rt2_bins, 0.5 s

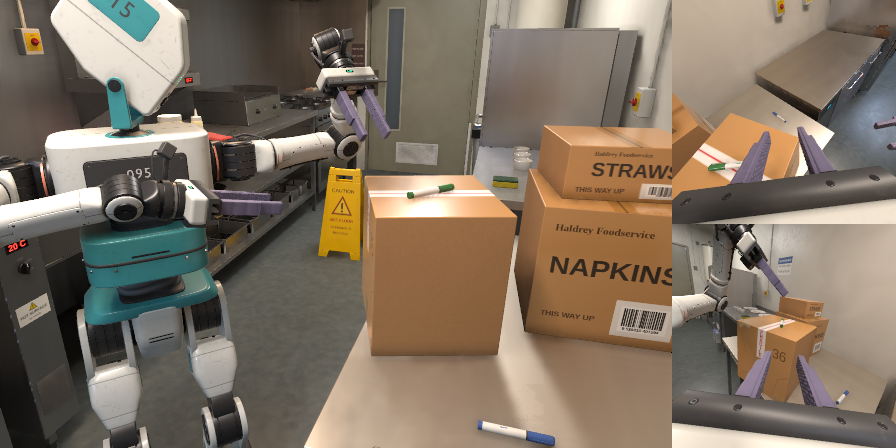R 380 207 403, -6 98 -20, 100 6 0, 46. L 342 459 512, 74 6 -67, 7 -100 0, 50. Camera 1211 -69 695, -83 42 -36, 45 89 0

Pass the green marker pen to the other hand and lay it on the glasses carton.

1 128 128 128 128 128 128 162 128 128 128 128 128 128 156
